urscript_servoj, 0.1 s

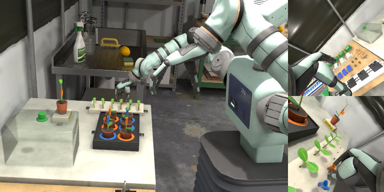R joints 41 101 -63 102 77 -30 49, 461 -507 42, 0 0 -100, 99 -12 0, 9, tips 13 25 104, 13 55 106, 5 37 62. L joints 111 97 -56 113 139 -116 84, 410 302 434, 0 0 -100, -100 0 0, 81, tips 13 10 103, 18 -89 104, 3 -90 105. Torso joints 242. Base. Camera 584 955 704, -14 -91 -40, -99 13 7
servoj([0.7135, 1.7646, -1.0939, 1.7790, 1.3394, -0.5165, 0.8499]) # right
rq_move(227) # right
set_thumb([0.013, 0.025, 0.104]) # right
set_index([0.013, 0.055, 0.106]) # right
set_middle([0.005, 0.037, 0.062]) # right
servoj([1.9423, 1.6936, -0.9767, 1.9711, 2.4287, -2.0201, 1.4658]) # left
rq_move(0) # left
set_thumb([0.013, 0.010, 0.103]) # left
set_index([0.018, -0.089, 0.104]) # left
set_middle([0.003, -0.090, 0.105]) # left
set_torso([0.242])
set_base([0.000, 0.000, 0.0000])

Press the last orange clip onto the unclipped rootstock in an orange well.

servoj([0.7117, 1.7629, -1.0940, 1.7773, 1.3339, -0.5143, 0.8520]) # right
set_base([0.000, 0.000, 0.0001])
